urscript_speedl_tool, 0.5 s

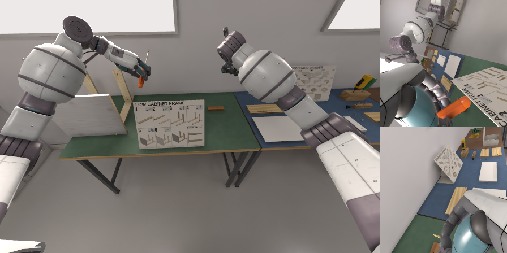R 208 337 746, -27 74 61, 96 20 19, 0, tips 24 48 133, 28 65 136, 9 55 84. L -239 302 640, 21 82 53, -96 8 27, 19, tips 23 -40 152, 34 -80 154, 8 -80 154. Base. Head 2 46. Camera 1536, 0 72 70, 100 0 0

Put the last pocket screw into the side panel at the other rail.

speedl(in_tool([0.000, 0.000, 0.000, 0.00, 0.00, 0.00]), a=5) # right
rq_move(255) # right
set_thumb([0.000, 0.000, 0.000]) # right
set_index([0.000, 0.000, 0.000]) # right
set_middle([0.000, 0.000, 0.000]) # right
speedl(in_tool([0.000, 0.000, 0.000, 0.00, 0.00, 0.00]), a=5) # left
rq_move(244) # left
set_thumb([0.000, 0.000, 0.000]) # left
set_index([0.000, 0.000, 0.000]) # left
set_middle([0.000, 0.000, 0.000]) # left
set_base([-0.012, 0.042, -0.011])
set_head([0.00, 0.00])
